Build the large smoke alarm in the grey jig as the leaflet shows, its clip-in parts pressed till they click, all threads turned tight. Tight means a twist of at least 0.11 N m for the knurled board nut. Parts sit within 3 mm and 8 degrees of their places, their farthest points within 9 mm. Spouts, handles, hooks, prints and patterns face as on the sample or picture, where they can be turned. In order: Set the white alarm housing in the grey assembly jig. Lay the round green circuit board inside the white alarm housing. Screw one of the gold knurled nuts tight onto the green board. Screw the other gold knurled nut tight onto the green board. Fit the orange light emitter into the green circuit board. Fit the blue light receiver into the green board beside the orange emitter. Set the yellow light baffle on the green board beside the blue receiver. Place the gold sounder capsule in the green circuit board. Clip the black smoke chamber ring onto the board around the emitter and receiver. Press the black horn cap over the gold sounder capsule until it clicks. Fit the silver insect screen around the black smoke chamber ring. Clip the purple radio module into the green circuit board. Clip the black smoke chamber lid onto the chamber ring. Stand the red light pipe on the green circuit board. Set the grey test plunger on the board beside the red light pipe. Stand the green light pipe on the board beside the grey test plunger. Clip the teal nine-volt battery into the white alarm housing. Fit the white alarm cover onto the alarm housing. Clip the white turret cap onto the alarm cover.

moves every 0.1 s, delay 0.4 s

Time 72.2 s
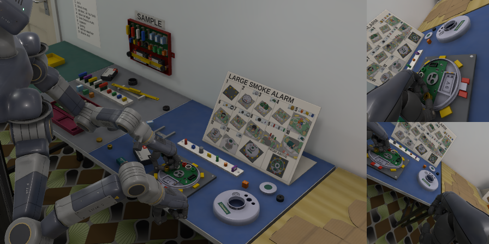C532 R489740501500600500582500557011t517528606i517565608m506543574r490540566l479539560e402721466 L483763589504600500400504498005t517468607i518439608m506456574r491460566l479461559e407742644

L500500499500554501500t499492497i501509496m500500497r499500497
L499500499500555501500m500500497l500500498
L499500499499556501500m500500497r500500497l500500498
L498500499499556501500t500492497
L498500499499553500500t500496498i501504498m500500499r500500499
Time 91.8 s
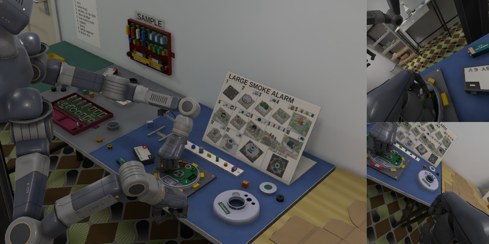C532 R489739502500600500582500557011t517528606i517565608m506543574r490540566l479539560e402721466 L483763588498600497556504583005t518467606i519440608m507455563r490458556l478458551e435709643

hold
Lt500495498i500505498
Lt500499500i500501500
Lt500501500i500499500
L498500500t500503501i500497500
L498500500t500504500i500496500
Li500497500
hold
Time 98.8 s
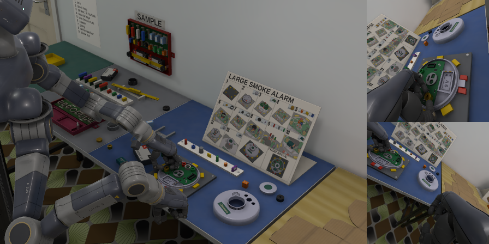C532 R489739502500600500582500557011t517528606i517565608m506543574r490540566l479539560e402721466 L483763589504600500401504491010t517470606i518436608m506456574r490460566l478461559e413736650

L499500500i500505500
Lt500498500
Lt501494496i502508495m500500499r500500499l501500499
Lt502484491i504517489m500500497r500500497l501500497
L499500501500501500500t503477484i505523483
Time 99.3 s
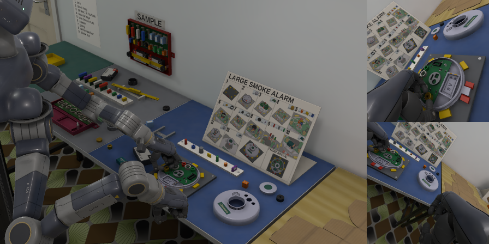C532 R489739502500600500582500557011t517528606i517565608m506543574r490540566l479539560e402721466 L483763590504600501402504479006t517468606i518438608m506456574r490460566l478461559e414736648

L499499500500507500500t503477485i505522484m500500497r500500497e500498507
L499499500500514500500t503476484i505523484m500500497r500500497l501499498
L499500500500518500500t503476484m500500497l501499498
L499500500500518500500m500500497r500500497l501499498
L499500500500518500500m500500497r500499497l500500498
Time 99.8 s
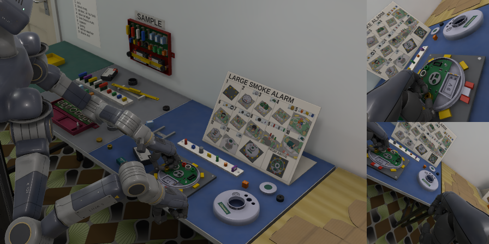C532 R489739502500600500582500557011t517528606i517565608m506543574r490540566l479539560e402721466 L483763590504600501402504481004t518467606i518440608m506456571r490460563l479461557e414736648

L499500499500519500500
L499500499500519500500i506524483m500500497r500499497l500500498e497496513
L499500499500518500500
L499500499499518500500
L499500498499519500500m500499498r500499499l500499499
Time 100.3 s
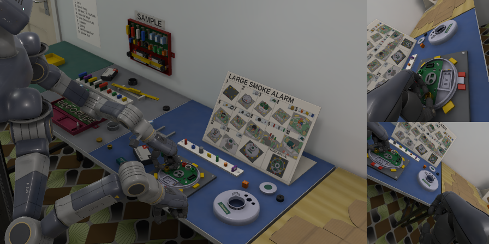C532 R489739502500600500582500557011t517528606i517565608m506543574r490540566l479539560e402721466 L483763590504600500401504513004t519466607i518439608m506456566r490460559l479460554e411735654

L499500498500519500500
L499501498500518500500e504491510
L499501499500511500500t499476483i506524482r499499499l500499499
L498501499500504500500
hold
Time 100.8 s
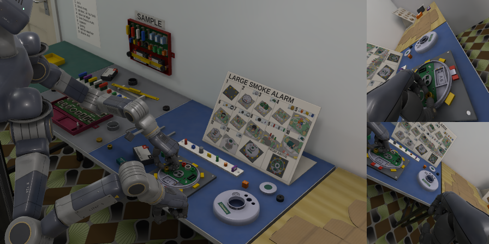C532 R489739502500600500582500557011t517528606i517565608m506543574r490540566l479539560e402721466 L484763590504600498411504546004t521467607i518440609m506456563r490459557l479459552e410733661

hold
Lt498486492i503515492
Lt500499499i500502499
Lt500502500i500499500
Lt500503500i499497500
Lt500504501i499496500
Li500496500
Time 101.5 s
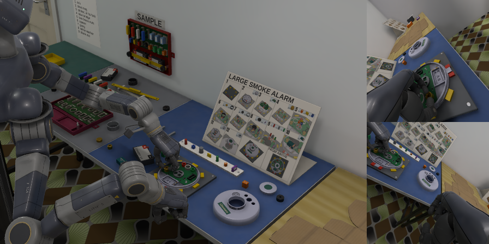C532 R489739502500600500582500557011t517528606i517565608m506543574r490540566l479539560e402721466 L484763590504600498418505557004t521467607i518440609m506455563r490458556l478458551e411731664

Lt501503501i500498500
Lt501503500
L499500501500491500500
L498500501500472500500t500503500
L497500500500456500500
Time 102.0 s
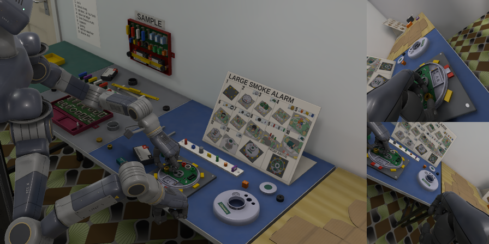C532 R489739502500600500582500557011t517528606i517565608m506543574r490540566l479539560e402721466 L484763589504600498418504557010t521470607i518436609m506455563r490458556l478458551e411731663

L497499500500448500500e511507466
L498499500500452499500
L499499501501472498500t501502502
L499499502501491499500t500499501i500499500m500501502r500501502l500501501
L499499502t499499501
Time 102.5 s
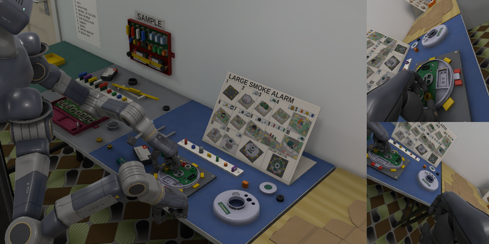C532 R489739502500600500582500557011t517528606i517565608m506543574r490540566l479539560e402721466 L483763589503600499401503514011t521472606i518435609m506455563r490458556l478458551e411735657

Lt496494499i501506499m500501511r500502510l501503509
Ll501502508
hold
Li499500500
Lt500496498i501507497
